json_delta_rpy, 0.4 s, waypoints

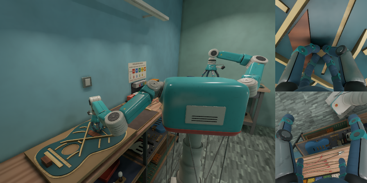R 371 -195 346, 0 0 -100, 0 100 0, 126, tips 0 -73 123, 72 0 123, 0 72 123, -72 0 123. L -36 649 52, 0 1 -100, 94 33 1, 12, tips 0 13 123, 12 0 123, 0 -13 123, -14 0 123. Base. Camera -768 257 556, 95 14 -28, 14 -99 -2

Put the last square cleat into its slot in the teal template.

{"right": {"position": {"x": 0.1, "y": 0.0, "z": 0.0}, "rotation": {"roll": 0.0, "pitch": 0.1, "yaw": 0.0}}, "left": {"position": {"x": 0.0, "y": 0.0, "z": 0.1}, "grip": 0.16, "thumb": {"thumb_x": 0.0, "thumb_y": 4.8, "thumb_z": 0.3}, "index": {"index_x": 4.4, "index_y": 0.0, "index_z": 0.3}, "middle": {"middle_x": 0.0, "middle_y": -4.4, "middle_z": 0.4}, "ring": {"ring_x": -4.7, "ring_y": 0.0, "ring_z": 0.2}}, "base": {"forward": 0.2, "left": 0.0, "turn_left": 0.0}}
